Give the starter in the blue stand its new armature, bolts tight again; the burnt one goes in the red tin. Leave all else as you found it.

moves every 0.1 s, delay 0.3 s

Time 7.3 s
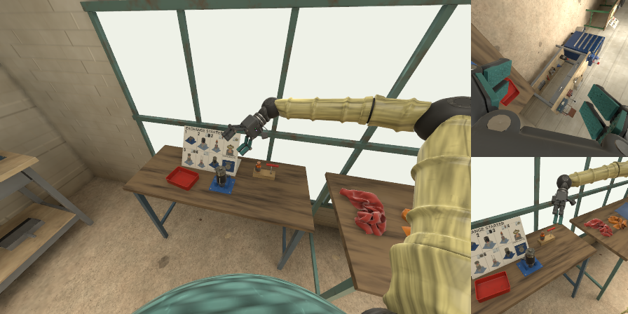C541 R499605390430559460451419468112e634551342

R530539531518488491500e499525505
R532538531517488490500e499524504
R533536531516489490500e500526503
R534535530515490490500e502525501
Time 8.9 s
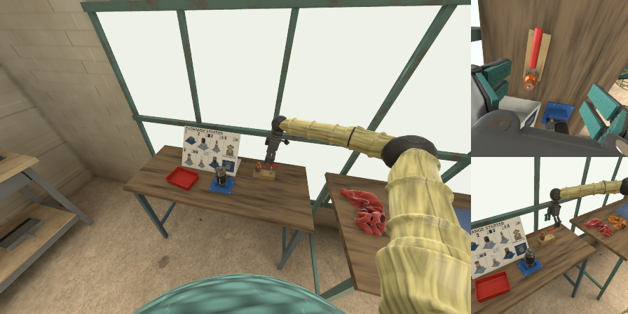C541 R554661436490599497474494404112e634580347

R508504503
R504502501501499498500
R502500500
hold
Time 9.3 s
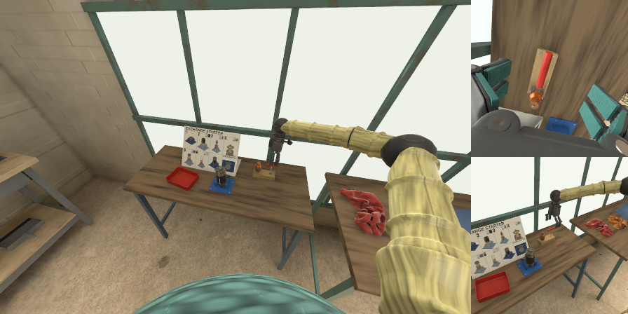C541 R562665440498600499478499402112e633579347

hold
hold
hold
hold
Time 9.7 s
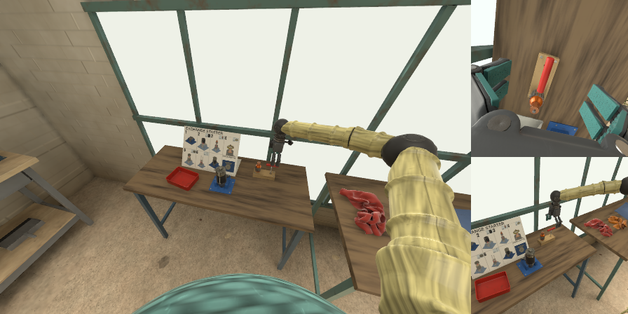C541 R563666440500600500479500402112e633579347

R499499499
Re506548494
Re508569490
hold
R503501500500501500500
R499500500500501500460
R496507501500501500460
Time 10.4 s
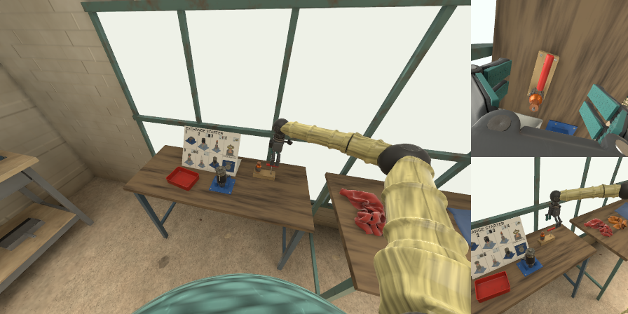C541 R562665440500600500480500402112e635591345

R497517505500501500460
R499527506500501500460
R499531505500501500466e493514503
R499526502e495515501
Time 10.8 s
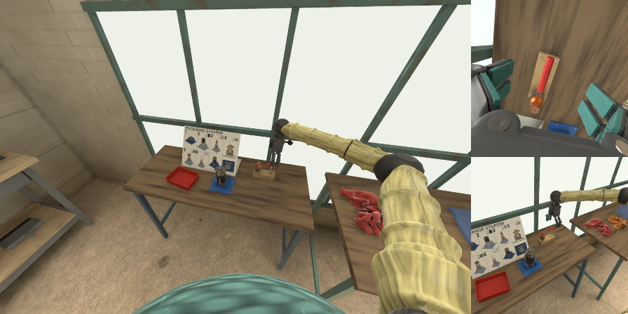C541 R563667440500600500478500402099e635596345

R499520499
R499510500
hold
hold
